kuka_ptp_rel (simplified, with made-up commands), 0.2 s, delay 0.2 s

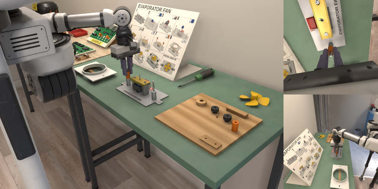R joints -93 99 82 124 78 92 54, 582 193 60, 0 0 -100, -100 -6 0, 16. Torso joints 584. Base. Camera 96 -648 483, 48 73 -48, 82 -57 -6

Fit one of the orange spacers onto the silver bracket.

GRIP(26.9)
